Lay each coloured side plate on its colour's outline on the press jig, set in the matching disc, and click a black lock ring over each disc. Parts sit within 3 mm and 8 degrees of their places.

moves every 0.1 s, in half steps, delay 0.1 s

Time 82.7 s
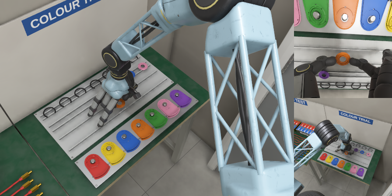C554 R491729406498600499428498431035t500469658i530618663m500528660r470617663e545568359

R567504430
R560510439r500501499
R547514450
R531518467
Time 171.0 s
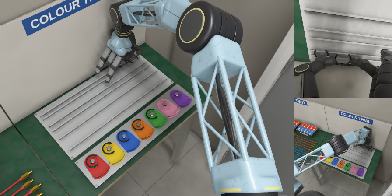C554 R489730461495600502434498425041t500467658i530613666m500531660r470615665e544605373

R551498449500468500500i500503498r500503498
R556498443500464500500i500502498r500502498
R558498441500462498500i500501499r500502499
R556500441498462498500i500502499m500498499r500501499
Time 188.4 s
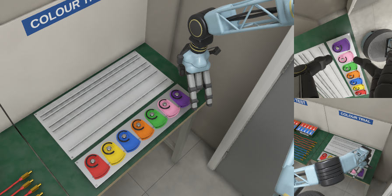C554 R554707420497600498533499406060t500458666i530624657m500541669r470625657e605565346

hold
hold
hold
hold
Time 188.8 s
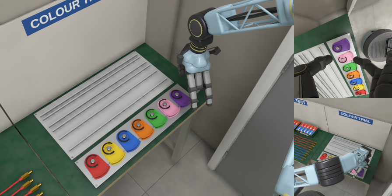C554 R554707420497600498533499406060t500458666i530624657m500541669r470625657e605565346

done
